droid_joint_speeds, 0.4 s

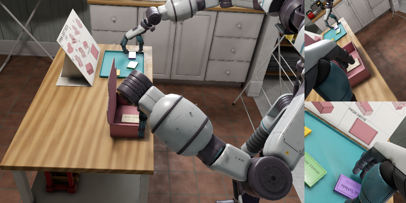R joints 55 71 -60 81 70 -37 14, 698 -612 885, -1 0 -100, 100 -1 -1, 62, tips 21 17 153, 30 100 154, 6 99 154. L joints 54 42 -30 98 90 -94 -54, 632 223 1049, 0 0 -100, 5 100 0, 119, tips 21 14 152, 30 -129 154, 6 -130 155. Torso joints 549. Base. Camera 647 1052 1772, -4 -79 -61, -100 1 6

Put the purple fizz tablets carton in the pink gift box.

[-0.05, -0.06, -0.02, -0.07, -0.05, 0.06, 0.04, 0.54, 0.002, 0.016, -0.001, 0.000, -0.012, 0.000, 0.000, -0.008, -0.001, 0.00, 0.00, 0.00, 0.00, 0.00, 0.00, 0.00, 0.00, 0.000, 0.000, 0.000, 0.000, 0.000, 0.000, 0.000, 0.000, 0.000, 0.001, 0.000, 0.000, 0.000]
